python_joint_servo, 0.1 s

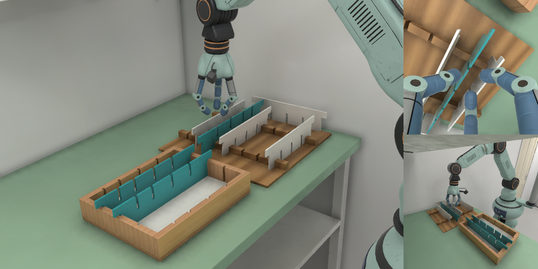R joints 12 29 86 4 54 -17, 539 -114 121, 5 1 -100, 100 4 5, 30, tips 0 -23 147, 20 11 147, -20 12 147. Torso joints 269. Base. Camera -201 767 599, 60 -67 -43, -76 -65 -5
arm.servo_j([0.217, 0.504, 1.505, 0.066, 0.942, -0.289])
arm.gripper.move(0.030)
arm.move_thumb(0.000, -0.023, 0.147)
arm.move_index(0.020, 0.011, 0.147)
arm.move_middle(-0.020, 0.012, 0.147)
torso.move(0.269)
base.move(0.000, 0.000, 0.000)

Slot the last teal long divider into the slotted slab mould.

arm.servo_j([0.296, 0.548, 1.449, 0.082, 0.948, -0.375])
arm.gripper.move(0.029)
arm.move_index(0.019, 0.011, 0.147)
